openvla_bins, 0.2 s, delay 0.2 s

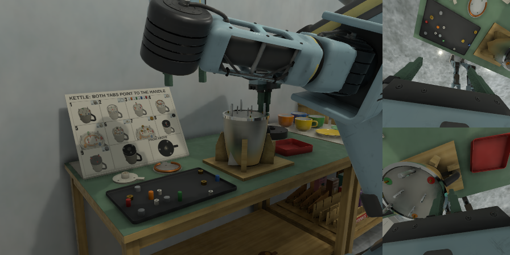R 265 -67 1097, 1 97 23, 87 -13 48, 16. L -12 -121 759, 2 97 23, 70 -18 69, 110. Base. Camera 395, 0 -97 -23

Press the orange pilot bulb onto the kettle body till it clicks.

140 103 132 128 123 127 37 115 158 135 128 143 132 113 128 128 128
